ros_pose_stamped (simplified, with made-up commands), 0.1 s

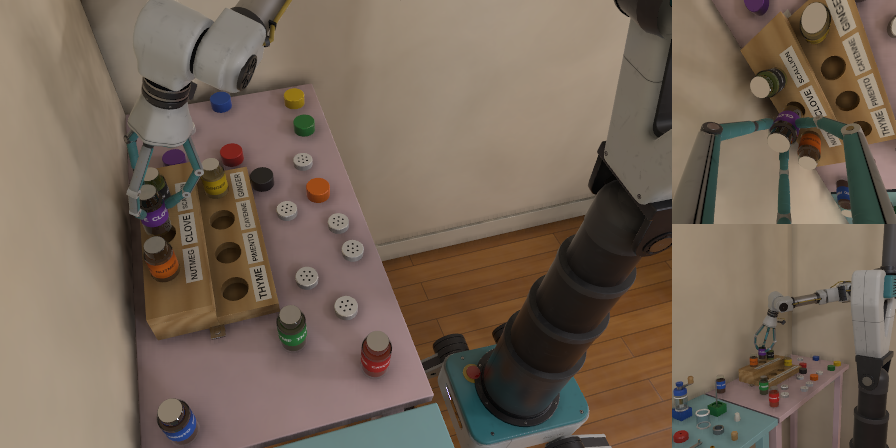R 690 -221 149, 34 2 -94, -50 85 -16, 38, tips 0 -24 198, 21 13 198, -23 14 199. Base. Camera 528 386 796, -14 -60 -79, -98 22 0
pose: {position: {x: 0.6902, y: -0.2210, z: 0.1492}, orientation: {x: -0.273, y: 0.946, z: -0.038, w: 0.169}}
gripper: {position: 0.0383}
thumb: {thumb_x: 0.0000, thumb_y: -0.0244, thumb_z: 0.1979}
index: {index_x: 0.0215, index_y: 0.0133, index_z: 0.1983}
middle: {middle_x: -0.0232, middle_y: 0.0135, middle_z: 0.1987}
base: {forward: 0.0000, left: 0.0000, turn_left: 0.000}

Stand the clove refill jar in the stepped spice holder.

pose: {position: {x: 0.6902, y: -0.2207, z: 0.1356}, orientation: {x: -0.273, y: 0.948, z: -0.033, w: 0.162}}
gripper: {position: 0.0236}
thumb: {thumb_x: 0.0000, thumb_y: 0.0026, thumb_z: 0.1889}
index: {index_x: -0.0151, index_y: -0.0070, index_z: 0.1824}
middle: {middle_x: 0.0155, middle_y: -0.0096, middle_z: 0.1817}
base: {forward: -0.0001, left: -0.0001, turn_left: 0.000}
